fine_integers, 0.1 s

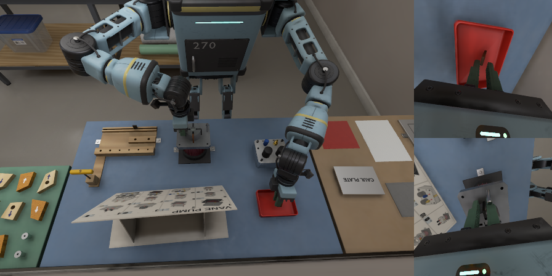R 437 -150 977, 1 0 -100, -100 2 -1, 15. L 691 197 858, 34 -2 -94, 94 -8 34, 15. Base. Camera 880 -94 1643, -52 5 -85, 6 100 2
43689,-14951,97717,-21988,22412,-114,1482,69084,19672,85829,21142,19375,3523,1483,0,0,0

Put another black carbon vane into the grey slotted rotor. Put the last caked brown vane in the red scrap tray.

43687,-14853,99554,-21973,22404,-136,1482,68175,19773,87922,21381,19322,3446,1483,0,17,1
